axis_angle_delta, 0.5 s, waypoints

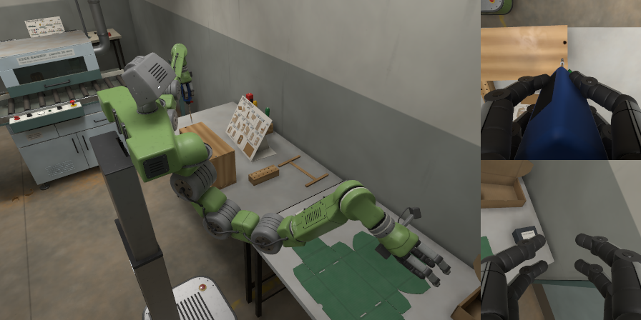R 425 -788 538, 40 -71 -57, -35 -70 63, 35, tips 19 -25 146, 18 26 147, -18 25 147, -18 -25 146. L 435 697 440, 5 -1 -100, 4 100 -1, 19, tips 23 16 144, 18 -19 145, -18 -14 144, -18 16 144. Base. Camera -179 -952 1211, 40 70 -59, 85 -52 -4

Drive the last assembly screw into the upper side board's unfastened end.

right position: 0.0 0.1 0.0; rotation: 0.80 -0.55 -0.26 0.1
left position: -0.7 1.1 -0.3; rotation: -0.37 0.67 0.64 2.6; gripper: 0.4; thumb: -0.3 -3.1 -1.8; index: -0.3 4.6 -3.1; middle: -0.3 4.3 -3.7; ring: -0.3 -4.4 -3.1
base: 0.0 0.0 0.0
